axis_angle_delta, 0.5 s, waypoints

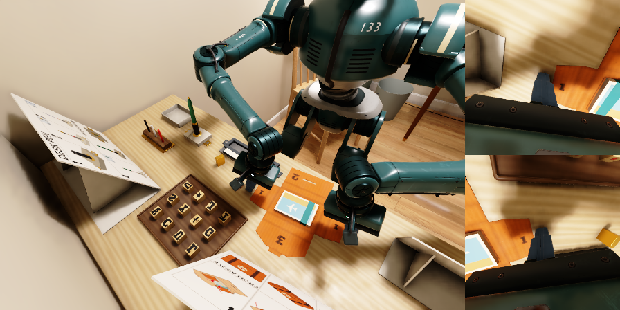R 483 -57 18, -2 -23 -97, 17 -96 22, 0. L 460 224 14, -4 23 -97, 0 -97 -23, 0. Base. Camera 803 174 570, -52 -46 -72, -60 79 -8

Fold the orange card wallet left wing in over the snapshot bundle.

right position: 0.0 0.2 -0.7; rotation: 0.20 -0.85 -0.49 0.1; gripper: 0.0
left position: 0.0 -0.3 -0.4; rotation: -0.66 -0.62 -0.42 0.2; gripper: 0.0
base: 0.0 0.0 0.0
